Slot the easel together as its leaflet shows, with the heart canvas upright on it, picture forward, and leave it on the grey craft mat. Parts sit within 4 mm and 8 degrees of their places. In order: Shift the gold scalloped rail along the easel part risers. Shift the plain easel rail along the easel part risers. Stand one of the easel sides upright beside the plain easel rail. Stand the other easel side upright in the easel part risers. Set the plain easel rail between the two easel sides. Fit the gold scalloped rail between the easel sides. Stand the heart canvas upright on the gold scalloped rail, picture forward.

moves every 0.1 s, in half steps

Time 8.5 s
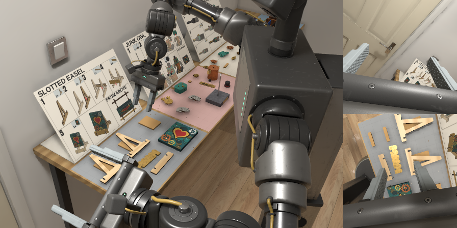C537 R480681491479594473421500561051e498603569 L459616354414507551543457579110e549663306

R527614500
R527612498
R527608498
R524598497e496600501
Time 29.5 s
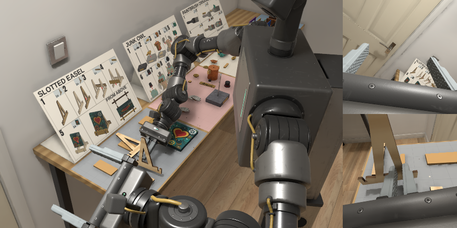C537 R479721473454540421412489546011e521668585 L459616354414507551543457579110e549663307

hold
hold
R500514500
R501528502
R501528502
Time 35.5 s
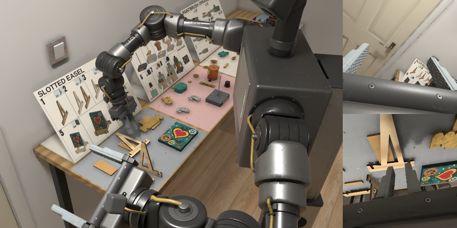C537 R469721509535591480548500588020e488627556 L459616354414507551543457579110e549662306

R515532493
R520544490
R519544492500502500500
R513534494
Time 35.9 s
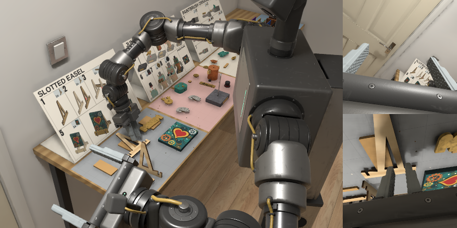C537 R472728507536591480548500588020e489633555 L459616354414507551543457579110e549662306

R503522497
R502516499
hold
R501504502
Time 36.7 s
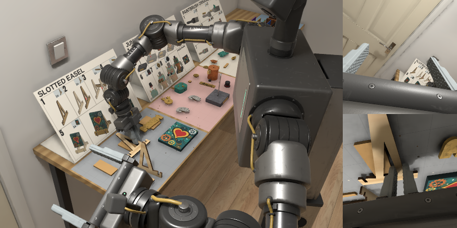C537 R473732507535591480549500587012e489635555 L459616354414507551543457579110e549662306

hold
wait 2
R500476500
R500456500498498501500
R503452497492490509500
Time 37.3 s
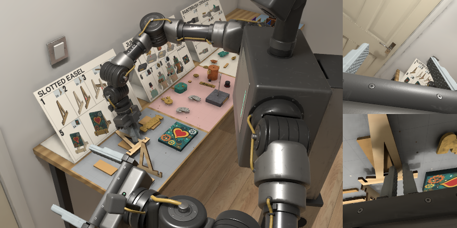C537 R473728507535591480548501588012e489633556 L459616354414507551543457579110e549662306

R508466493484482517500
R510480491478478523500
R510490491476476524500
R509496489476476524500
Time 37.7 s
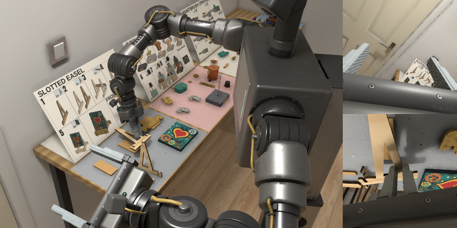C537 R475723505525593472533519592012e493630566 L459616355414507551543457579110e549663306

R507496489478476523500e525500542
R509496489478476525500e525502542
R509494489479478527500e528506544
R511496488479478527500e532510545
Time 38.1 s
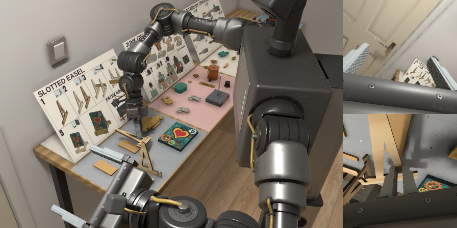C537 R476722503514591462513537592012e499630575 L459616354414507551543457579110e549663306

R510494491481478527500e531508541
R510496491481476529500e527512536
R509494489482476530500e530510537
R509494489485478532500e532514536
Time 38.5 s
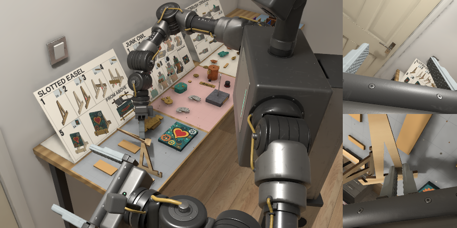C537 R478721501503587452489548587012e504632582 L459616355414507551543457579110e549663306

R510494491485480532500e531516533
R510494491487480533500e530518529
R510494491487480533500
R509494489487480533500
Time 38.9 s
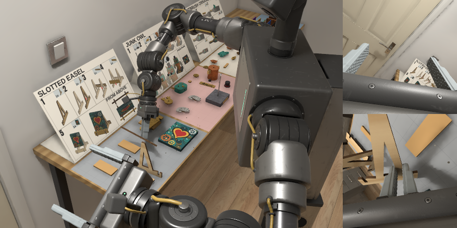C537 R480720499491582443465551579012e511636589 L459616355414507551543457579110e549663306

R510494491488480535500
R510494491490482534500
R510492491490482534500
R512492490490482534500
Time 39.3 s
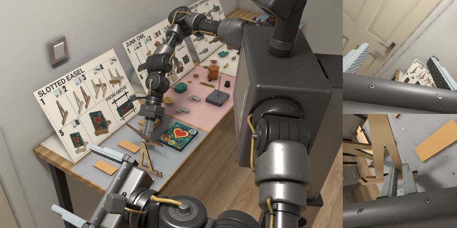C537 R482719496480574436443545569012e517641594 L459616355414507551543457579110e549662306

R510494491490482536500
R510494491490482536500
R510494491493484538500
R510494491493486538500e531526514
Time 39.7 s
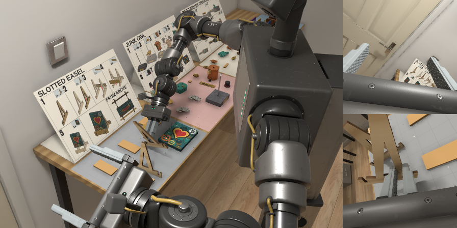C537 R484718495471564428425531558012e525647598 L459616354414507551543457579110e549662306

R512494490495486539500
R510494493495488539500
R510496493497490539500
R512496490497490539500
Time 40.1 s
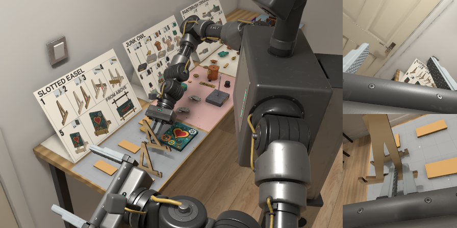C537 R486717493462552424414510550012e531653600 L459616354414507551543457579110e549663307

R512500492497490539500
R508514493497492532500
R505530496499494523500
R503524497500496513500
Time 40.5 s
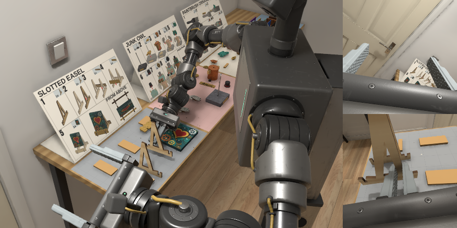C537 R488719491456542421411491545012e535660599 L459616355414507551543457579110e549662307

R502510499
hold
hold
R502516499498502501500
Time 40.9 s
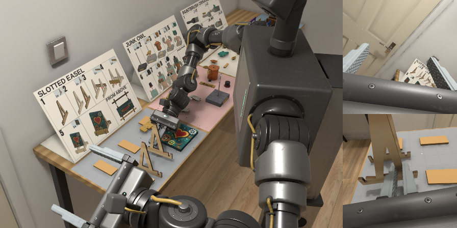C537 R488721491455541420411489544012e536661599 L459616354414507551543457579110e549662307

R502530501
R502528501498502501500
R500518500e496508495
R500508500e494502495
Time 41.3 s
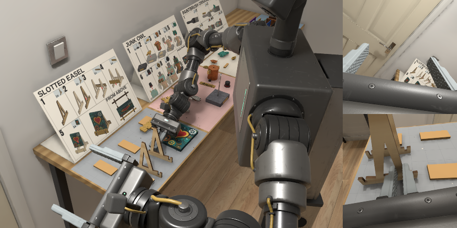C537 R489726491454540421412489546012e536665598 L459616355414507551543457579110e549662307

hold
hold
hold
R500500500500500500514
R500500500500500500509
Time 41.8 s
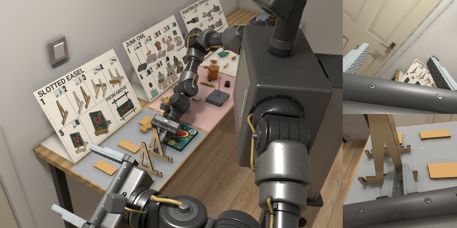C537 R489726491454540421412489546012e536665597 L459616355414507551543457579110e549662307

hold
hold
hold
hold
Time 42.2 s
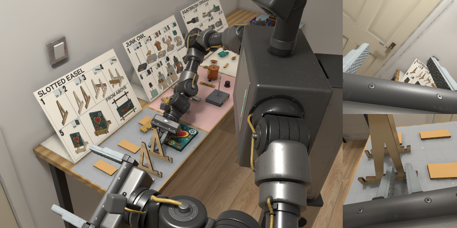C537 R489726491454540421412489546021e536665597 L459616354414507551543457579110e549662307

hold
hold
hold
hold
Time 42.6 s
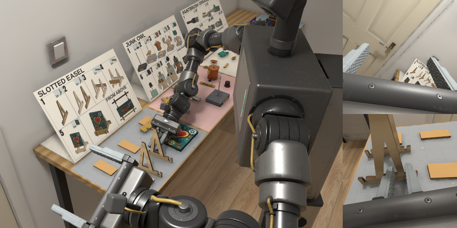C537 R489726491454540421412489546021e536665597 L459616354414507551543457579110e549662307

hold
hold
hold
hold
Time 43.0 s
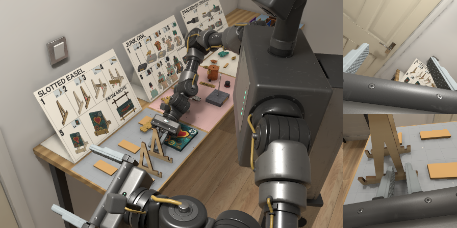C537 R489726491454540421412489546021e536665597 L459616355414507551543457579110e549662307

L501500502
L497504505503502497500
L495508510507504496500
L493512517510504493500e487508506
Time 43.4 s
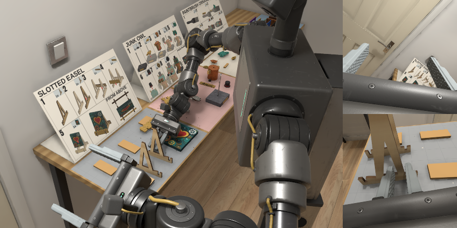C537 R489726491454540421412489546021e536665597 L459617356415507552544454577110e549663307

L490516524514506490500e481512508
L487522533517508487500e478514511
L485524540520510483500e474514512
L483526549521512481500e469512514
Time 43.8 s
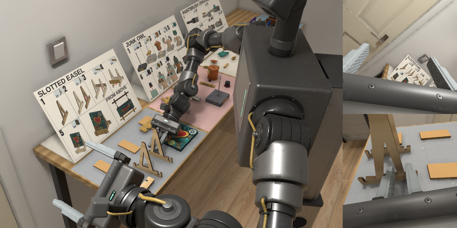C537 R489726491454540421412489546021e536665598 L456622363419509558542440568110e545665309

L482530558525516478500e463514517
L482532566525516474500e460516520
L485532575527518471500e454516522
L486532586528520469500e451514525
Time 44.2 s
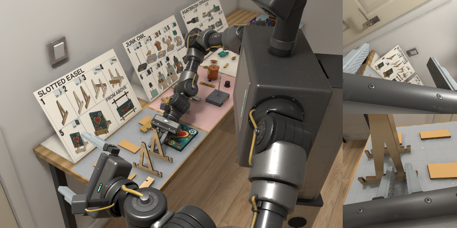C537 R489726491454540421412489546021e536665597 L452628377429512569536421550110e536668313

L489532595527522465500e445512527
L493530602524524463500
L498530611523526460500
L504530618521526458500e434498537
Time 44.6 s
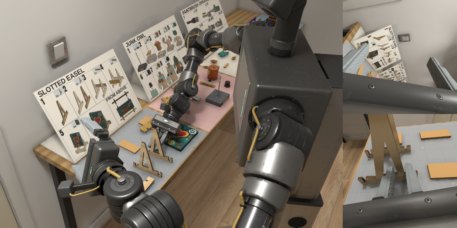C537 R489726491454540421412489546021e536665598 L451635399446515583519407530110e524670319

L512530624518528455500e431492540
L519530626513528452500e431486540
L527530624506526452500e427480543
L535532623502526451500e428474545
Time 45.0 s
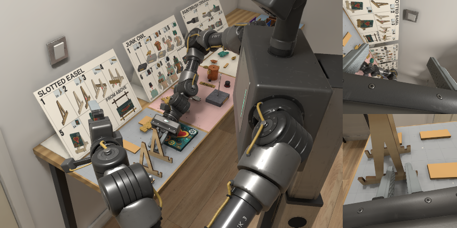C537 R489726491454540421412489546021e536665597 L455641425469523592491403521110e510668328

L544536618496526451500e430468544
L548538611489524451500e430460546
L554544603484520453500e433452547
L555548592478516454500e437448546
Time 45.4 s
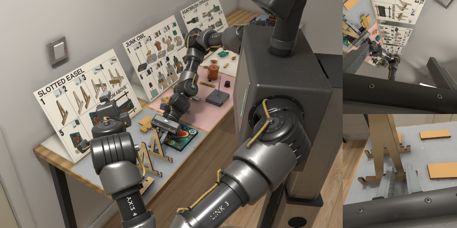C537 R489726491454540421412489546021e536665597 L465649447494537593463413532110e495660337

L557552579474514456500e441442547
L555556565469510459500e445438546
L552558547466506462500e453436544
L546562534462502465500e457436544
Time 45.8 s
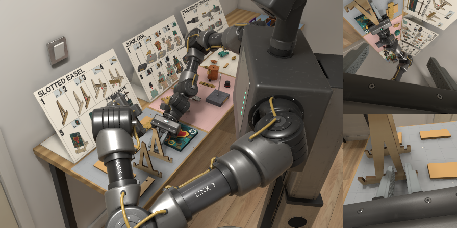C537 R489726491454540421412489546021e536665598 L476661460512556582444436552110e484648347

L540562521460498470500e463432543
L533562507459494475500e468430539
L525560494460490477500e473428535
L519558486461488481500e477432534
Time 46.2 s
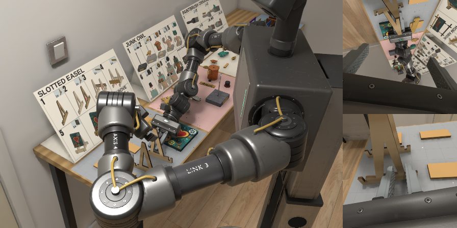C537 R489726491454540421412489546021e536665597 L483674461520574564431464563110e478634355

L510552478460486485500e481436535
L506548471463484488500e488440529
L500542466466484491500e494442527
L496536466469484493500e492448521
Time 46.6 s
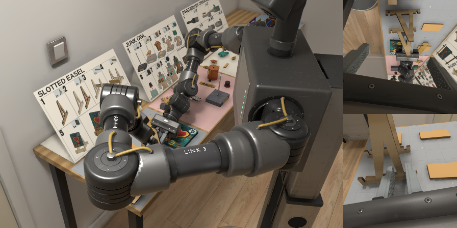C537 R489726491454540421412489546021e536665598 L483684455521586546422486561110e475622361

L493530464472484496500e496454520
L492526467474486497500e496458522
L493522469479488498500e499468517
L492514475483490499500e500472513
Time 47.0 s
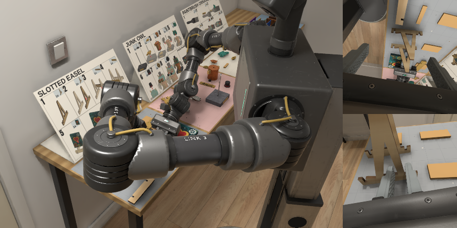C537 R489726491454540421412489546021e536664597 L482689449519592533416497554110e474614365

L494510481487492500500e500478506
L496504487492494500500e500484508
hold
hold
hold
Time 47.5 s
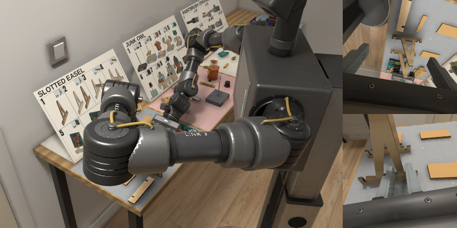C537 R489726491454540421412489546021e536665597 L481690446518594529414500551110e474611366

R504496507 L499524498500500500460
R509490516 L499550498500500500460
R518474532 L502574499500500500460
R523456543500500500504 L501586502500500500460
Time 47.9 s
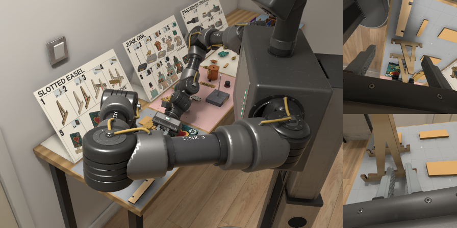C537 R490724494454540421412489546021e539662600 L481698446518594529414500552079e473617367

R509434543505500494500 L500596500500500500461e495562510
R486420531507500489500 L500594500
R463412515511500486500 L499576498
R451414504512500484500e464420505 L499554498
